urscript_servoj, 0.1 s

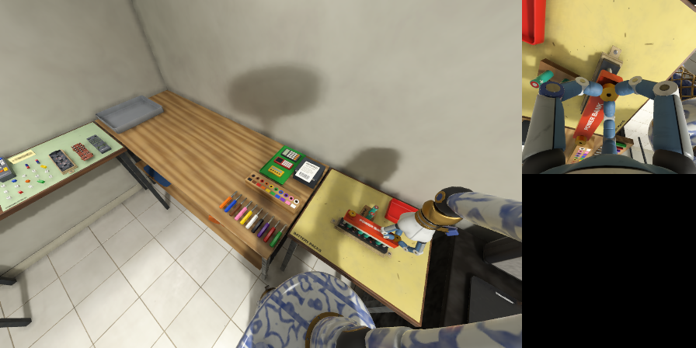R joints 44 24 42 118 -23 46 -162, 449 -56 891, 1 -1 -100, -99 10 -1, 20, tips 0 -19 132, 17 8 132, -14 9 132. Torso joints 485. Base. Camera 1 197 1504, 51 38 -77, 59 -81 0
servoj([0.7626, 0.4180, 0.7399, 2.0573, -0.4008, 0.8015, -2.8235])
rq_move(219)
set_thumb([0.000, -0.019, 0.132])
set_index([0.017, 0.008, 0.132])
set_middle([-0.014, 0.009, 0.132])
set_torso([0.485])
set_base([0.000, 0.000, 0.0000])

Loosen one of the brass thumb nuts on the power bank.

servoj([0.7668, 0.4234, 0.7428, 2.0520, -0.3952, 0.8080, -2.8347])
rq_move(246)
set_thumb([0.000, -0.016, 0.131])
set_index([0.013, 0.004, 0.130])
set_middle([-0.009, 0.007, 0.129])
set_base([0.000, 0.000, 0.0002])
